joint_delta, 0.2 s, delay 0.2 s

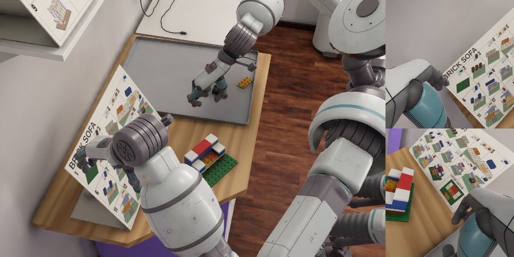R joints 134 36 -96 127 67 -58 52, 585 88 93, -2 3 -100, 65 76 1, 28, tips 24 25 134, 25 91 135, 9 54 92. L joints 53 76 27 108 79 -100 12, 579 605 302, 0 0 -100, -100 0 0, 119, tips 21 14 152, 30 -130 154, 6 -130 154. Torso joints 288. Base. Camera 107 1064 1183, 32 -58 -75, -87 -49 1

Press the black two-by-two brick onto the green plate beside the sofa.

R475588490462673592129501t500500500i500500500m500500499 L497498500501497500499500 T503
